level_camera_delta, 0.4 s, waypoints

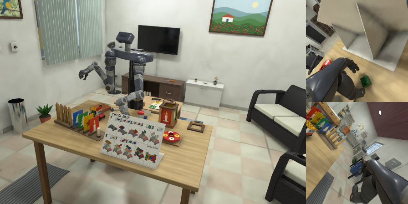R -735 664 2205, -39 88 -28, -30 -41 -86, 20, tips 16 22 107, 17 72 108, 6 43 74, -10 40 66, -21 39 59. L -155 844 1480, -1 100 0, -66 0 76, 54, tips 15 -12 125, 24 -81 125, 6 -81 125, -10 -40 67, -21 -39 60. Base. Camera 906, 2 37 93, 100 -6 0

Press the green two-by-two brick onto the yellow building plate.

R500500500t500500500i500500501m500500500r500500500l500500500 L499504500500500500501t500500500i500499500m500500500r500500500l500500500 B500500500
